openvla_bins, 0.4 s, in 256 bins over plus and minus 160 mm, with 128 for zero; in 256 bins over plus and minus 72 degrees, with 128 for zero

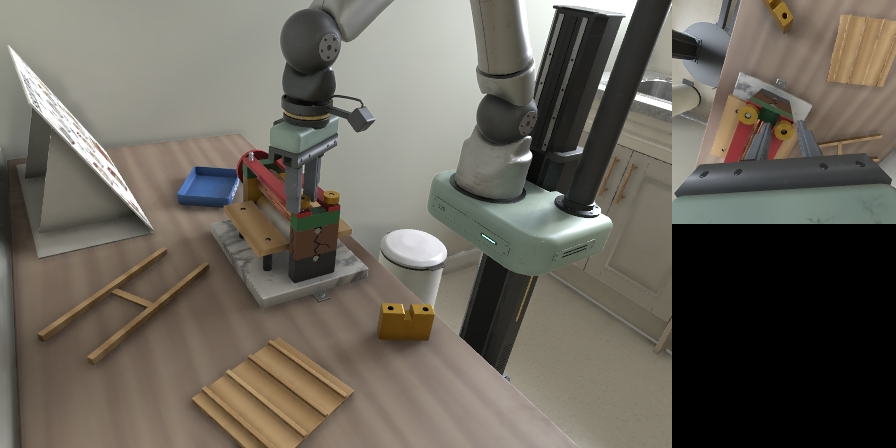R -51 -38 724, -9 86 50, -48 40 -78, 36. Base. Camera 506, 8 -86 -50

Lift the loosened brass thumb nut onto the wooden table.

128 128 128 128 129 128 0 128 128 128
